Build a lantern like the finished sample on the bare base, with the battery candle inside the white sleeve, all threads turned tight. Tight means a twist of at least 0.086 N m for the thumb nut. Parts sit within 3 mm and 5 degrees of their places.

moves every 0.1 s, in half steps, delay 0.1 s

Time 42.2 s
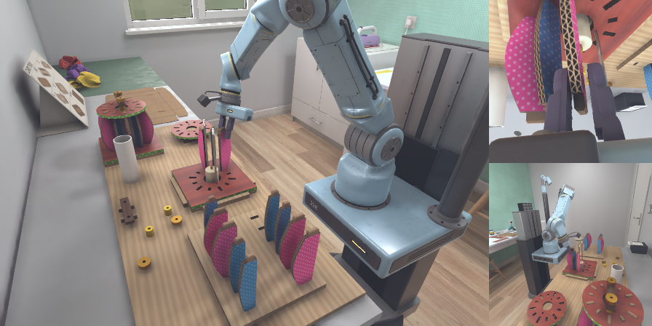C532 R483598447478592468583501445015e532505407

R501410482500484500500
R501402460500464500500
R500418438500446498500
R501448424500434498500
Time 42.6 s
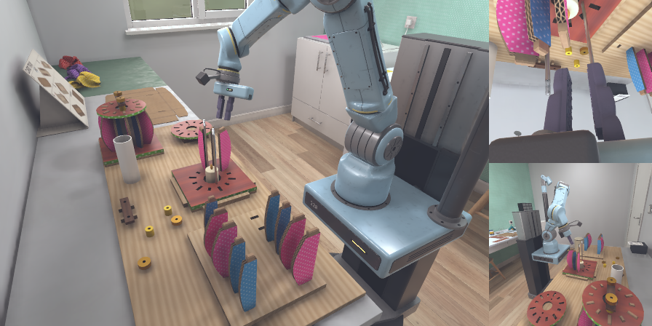C532 R483579441484592465592501461015e547497409

R499472414498424500503
R501490414498422500500
R501500416500422500500e489508481
R499502414500422500500e486510475
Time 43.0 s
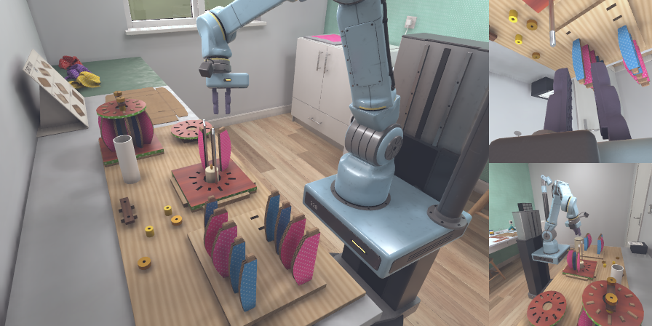C532 R483573423506592462598501517018e548497408

R499500416500424500500e484510475
R501500418500424500500
R501502418500424498500
R499500418498422498500
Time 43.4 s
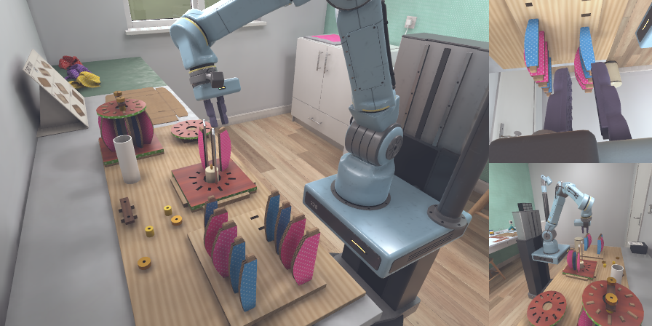C532 R483573404526593473572500569018e544499402

R499500420498422500500
R499502422500424500500
R497514422500424500500
R495534422500424500500
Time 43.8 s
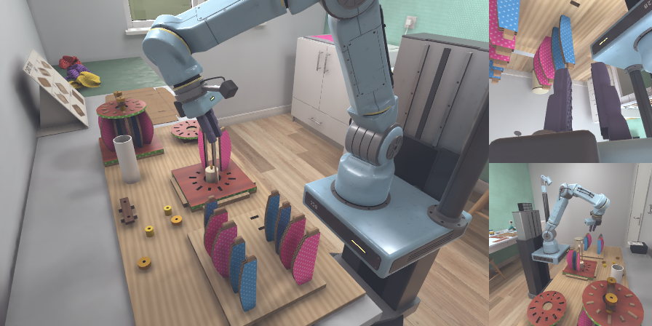C532 R483574386537592492521500598018e540503395

R497554422500426500500
R497572428500430500500
R496568444500444500500e481534449
R496544464500468500500e490524465
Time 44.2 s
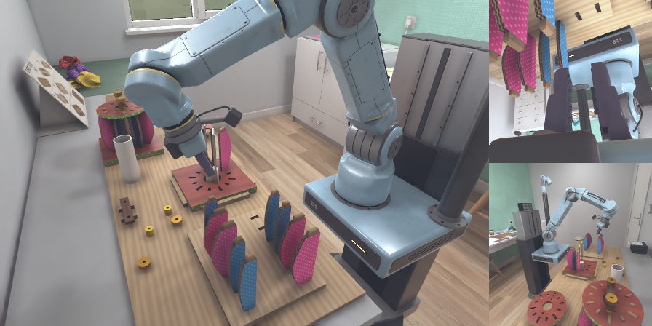C532 R481587370536592514465499594018e535511384

R499520484500486500500
hold
hold
hold
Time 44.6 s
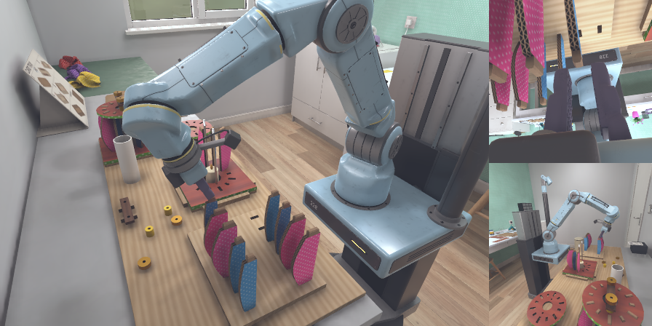C532 R481591366535592518456499590018e534512382

R500500500
R500502500
R500510500
R500522500
R500542500
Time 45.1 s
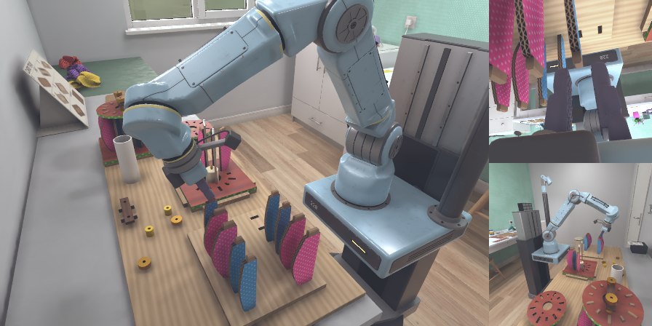C532 R481592366535592518456499590018e534513381

R500554502
R500548500
R500530502500500502496
R500514504
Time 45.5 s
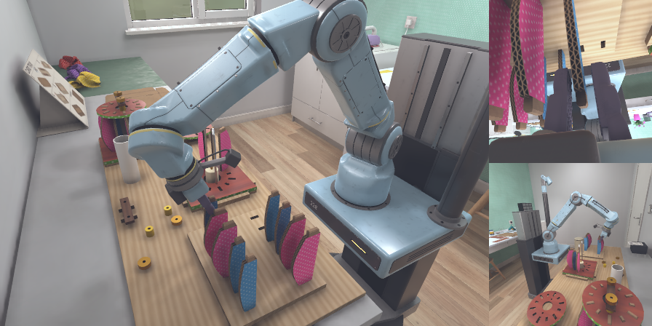C532 R481602367535592518456499590018e531516379

R498502504500500500491
hold
R498500502
hold
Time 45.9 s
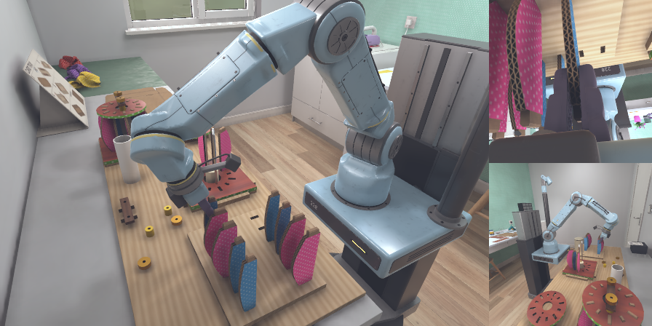C532 R481603367534592518456499590008e531516379

R500498500500500500497
R500488500
R500476500
R502458502
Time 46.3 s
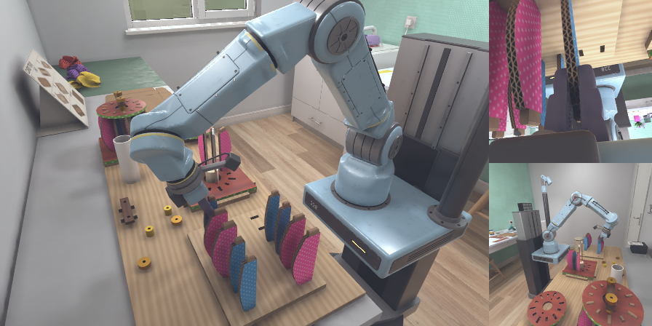C532 R481602367535592518456499590007e532515380

R504448504500506500500
R513462517500526500500
R520482529500546500500
R527494542500560500500
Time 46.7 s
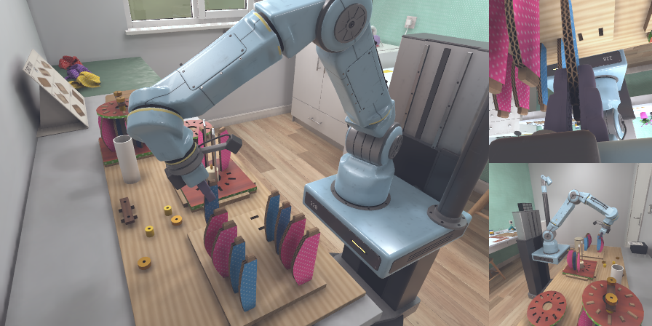C532 R483593370536592513469499595007e535510384

R531498548500570500500
R529500552500574500500e526474528
R527500554500576500500e528476528
R523500554500574500500e528476530
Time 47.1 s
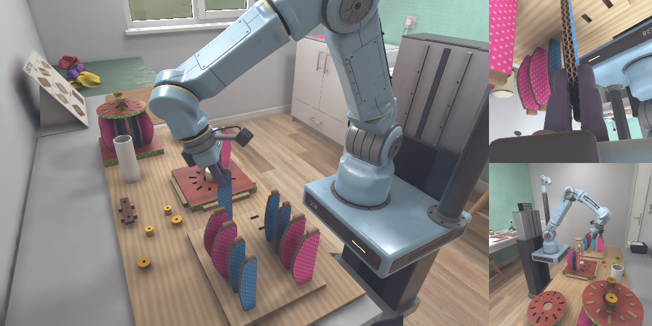C532 R489593381537592492522500598007e541504391

R520500557500576500500e526476532
R514500557500574500500
R512498559500574500500
R508498561500574500500
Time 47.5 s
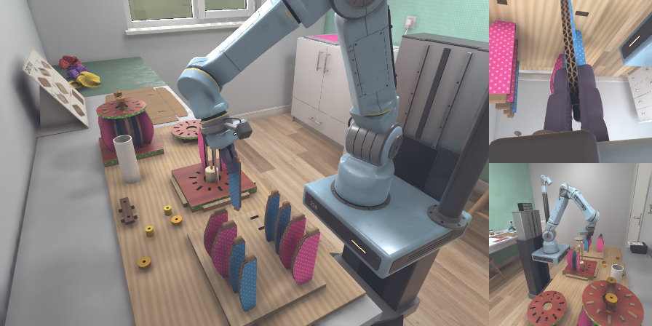C532 R493593393526592472572500570007e547499398

R506500563500574500500
R502500562500574500500
R500500562500574500500
R496500564500576500500e519490513
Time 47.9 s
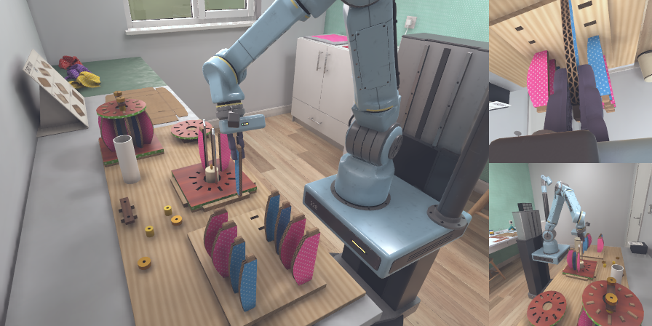C532 R494593407507592462598501519007e552496404

R494500566500574500500
R490500565502574500500
R488500567502576500500
R486500565500574500500
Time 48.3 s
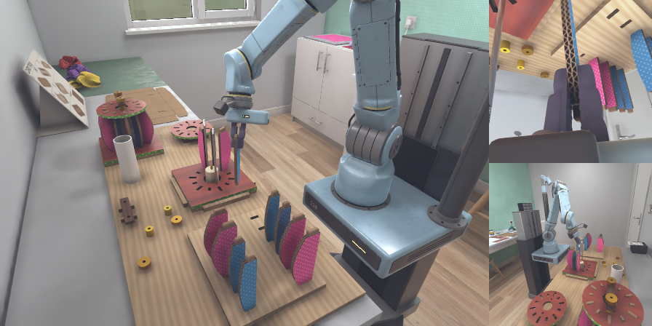C532 R493593422485592464592501462007e555495406

R484502567500574500500e491506483
R484504563502570500500e482512473
R484508557502564500500e474516468
R487516541500544500500e469516476
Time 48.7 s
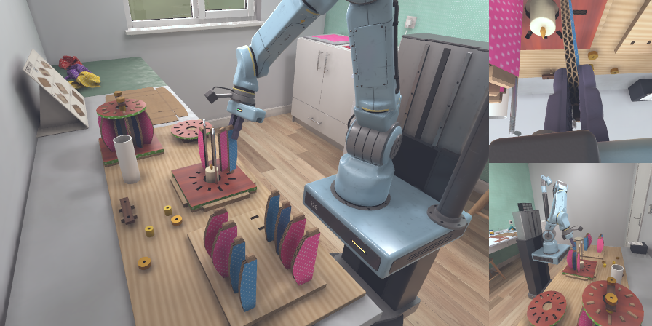C532 R489593436468592478559501419007e551497401

R493520522500524500500e471514486
R497514508500510502500e484508493
hold
hold
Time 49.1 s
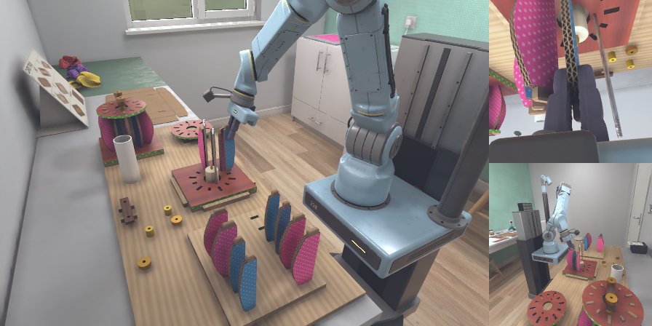C532 R488596440464592483544501410007e547499399

R500500500
hold
R500504500500500498500
R500508500
R500512500
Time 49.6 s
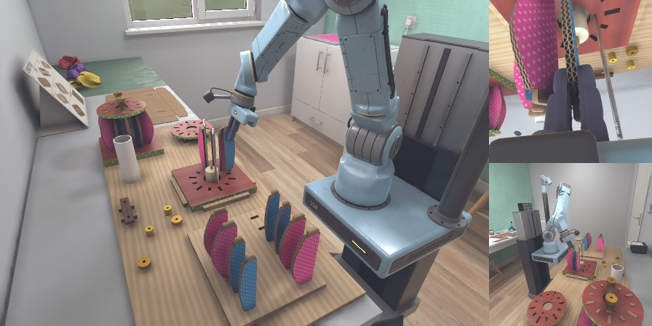C532 R488597440465592483544500410007e546500399

R500512500
R500512500
R500512500
R500512500
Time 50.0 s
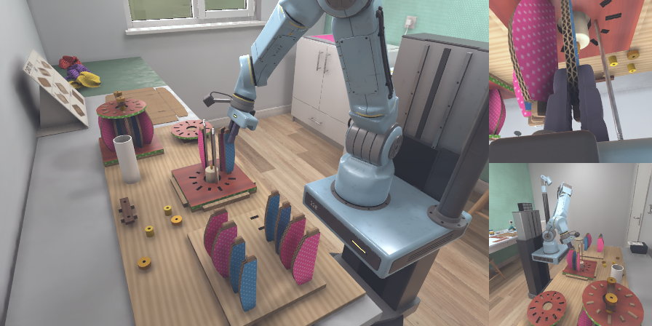C532 R488600440465592483544500410007e544501399

R500510500
hold
hold
R500500500500500500508
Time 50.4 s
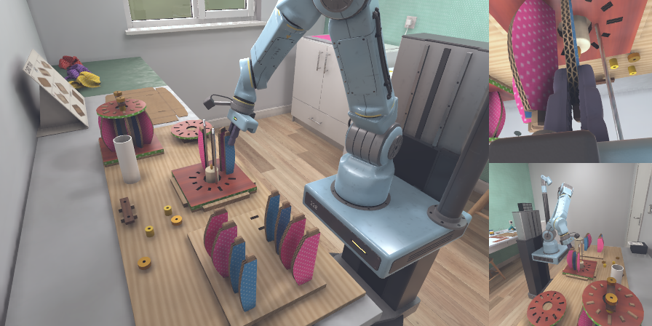C532 R488601440465592483544500410007e542501399

hold
hold
hold
hold
R498496502
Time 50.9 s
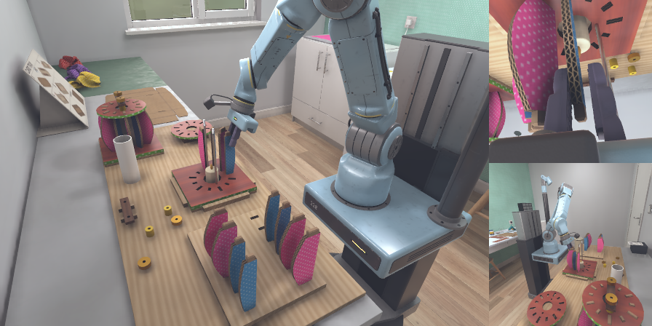C532 R488601440465592483544500410015e543501399

R498492504
R500486504
R500476500
R500450498500498500500
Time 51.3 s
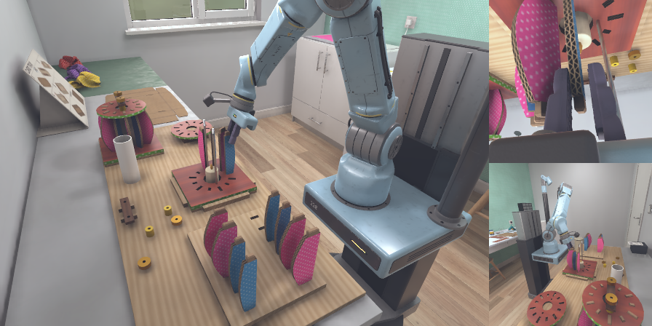C532 R488598441465592483544500410015e545500399

R498428494500494500500
R499434480500480500500
R499452460500462500500
R500476442500444500500
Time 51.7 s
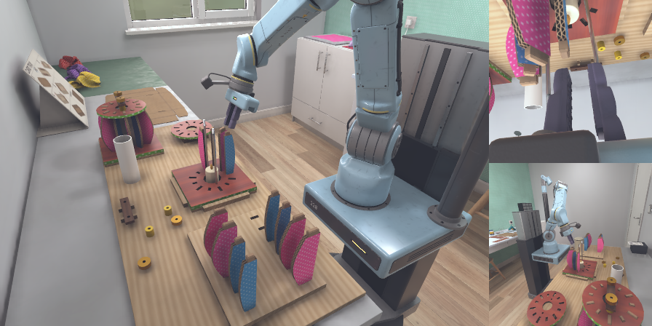C532 R487585436468592478558501418015e557495403

R499492428500428500503
R499498426500424500503
R501500426500424500500
R501500424498422500500
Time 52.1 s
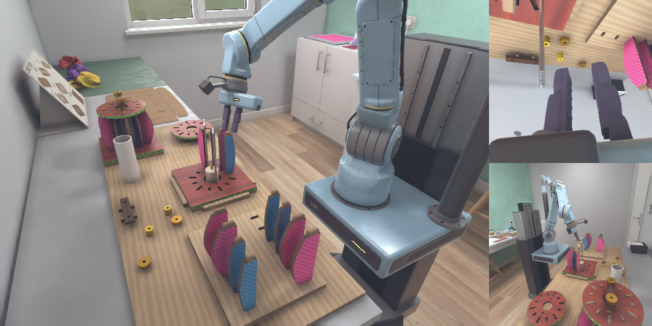C532 R487583420484592465592501462018e557494406

R501500426498424498500
R501500428500424500500
R501500428500424500500
R501502428500424500500
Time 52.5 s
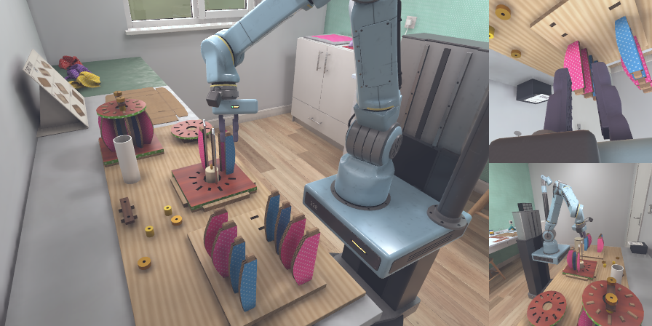C532 R488583404507592462598500520018e552496403

R500502430500424500500e474516468
R500500432500424500500
R500500430500424500500
R500500432498424500500
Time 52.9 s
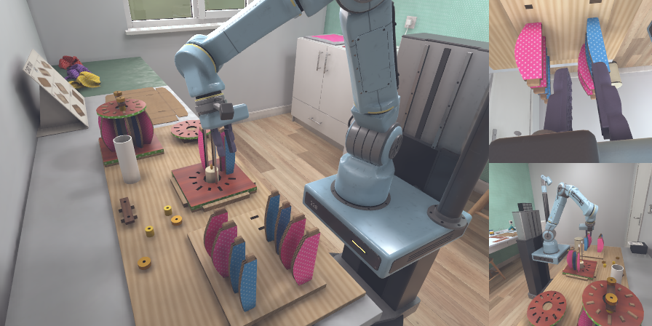C532 R488583389526593473571500570018e547500397

R498500430498424498500
R496500432500424500500
R498502434500424500500
R498500434500424500500
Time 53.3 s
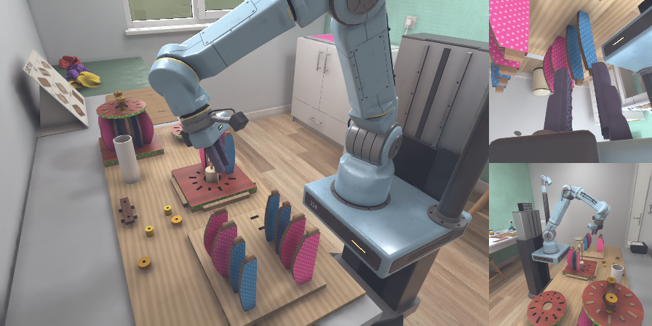C532 R487583374538592492520500598018e542504390

R494504433500424500500
R496518438500430500500e485528455
R496534444500436500500e487530453
R497534460500456500500
